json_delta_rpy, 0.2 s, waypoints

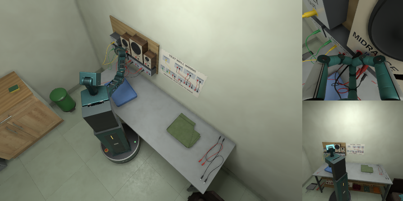R 633 -323 410, 64 -38 -67, -61 -77 -16, 1, tips 0 -10 137, 5 3 134, -9 5 138. Base. Camera -752 -225 1620, 50 -15 -86, -29 -96 0

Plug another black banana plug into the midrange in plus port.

{"arm": {"position": {"x": -2.5, "y": 1.7, "z": 3.9}, "rotation": {"roll": 0.0, "pitch": 0.0, "yaw": 0.2}, "grip": 0.14, "thumb": {"thumb_x": 0.0, "thumb_y": -10.0, "thumb_z": 0.0}, "index": {"index_x": 11.0, "index_y": 7.0, "index_z": 2.0}, "middle": {"middle_x": -8.0, "middle_y": 5.0, "middle_z": -2.0}}}
